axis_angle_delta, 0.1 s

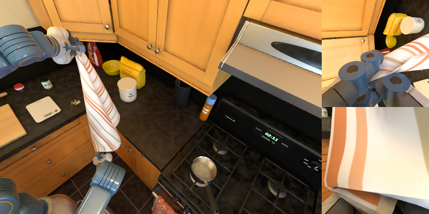R 441 230 948, 58 80 -16, 82 -57 11, 0, tips 0 0 112, 21 3 116, -21 3 116. L 495 282 1581, 72 54 -43, -30 -32 -90, 0, tips 0 -3 112, 24 2 114, -24 4 113. Camera 296 -293 1870, 53 41 -74, 67 -74 8

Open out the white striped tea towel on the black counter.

right position: 0.7 -4.8 2.0; rotation: -0.88 -0.48 0.00 5.1; thumb: 0.0 1.1 -1.0; index: -0.6 -1.0 -0.7; middle: 0.6 -1.0 -0.7
left position: 0.0 1.7 -1.5; rotation: 0.02 0.18 -0.98 4.8; thumb: 0.0 -1.1 -1.0; index: -0.8 1.0 -0.6; middle: 0.9 0.7 -0.5
